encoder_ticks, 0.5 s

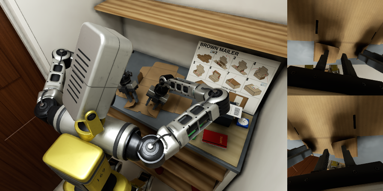R joints 101 34 -114 101 -64 56 53, 410 -60 40, -14 37 -92, 0 -93 -38, 36. L joints 103 32 -116 101 -62 54 54, 411 51 40, -14 -38 -92, 0 -92 38, 36. Torso joints 377. Base. Camera -193 -334 838, 60 32 -73, 41 -91 -5
3200,2438,752,3202,1323,2688,2655,36,3215,2416,732,3198,1341,2666,2658,36,377,0,0,2048

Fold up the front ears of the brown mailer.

3237,2452,751,3215,1325,2737,2668,36,3254,2432,731,3211,1344,2715,2670,36,377,0,0,2048
